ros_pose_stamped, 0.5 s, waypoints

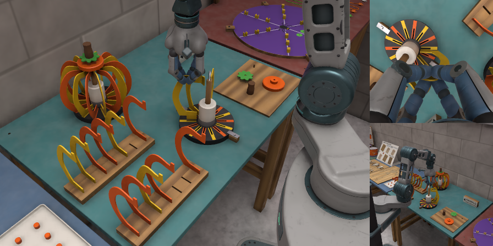R 480 -209 182, 0 0 -100, 89 -46 0, 5, tips 0 -11 157, 11 0 157, 0 13 156, -12 0 157. Base. Camera 249 542 748, 22 -70 -69, -95 -30 1
pose: {position: {x: 0.4799, y: -0.2092, z: 0.1819}, orientation: {x: 0.853, y: 0.522, z: -0.001, w: 0.000}}
gripper: {position: 0.0051}
thumb: {thumb_x: 0.0000, thumb_y: -0.0114, thumb_z: 0.1570}
index: {index_x: 0.0110, index_y: 0.0000, index_z: 0.1574}
middle: {middle_x: 0.0000, middle_y: 0.0127, middle_z: 0.1563}
ring: {ring_x: -0.0119, ring_y: 0.0000, ring_z: 0.1574}
base: {forward: 0.0000, left: 0.0000, turn_left: 0.000}

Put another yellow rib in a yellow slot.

pose: {position: {x: 0.4783, y: -0.2080, z: 0.1693}, orientation: {x: 0.849, y: 0.529, z: -0.001, w: 0.000}}
gripper: {position: 0.0000}
thumb: {thumb_x: 0.0000, thumb_y: -0.0005, thumb_z: 0.1509}
index: {index_x: -0.0069, index_y: 0.0000, index_z: 0.1470}
middle: {middle_x: 0.0000, middle_y: -0.0025, middle_z: 0.1476}
ring: {ring_x: 0.0065, ring_y: 0.0000, ring_z: 0.1465}
base: {forward: 0.0001, left: 0.0000, turn_left: 0.000}
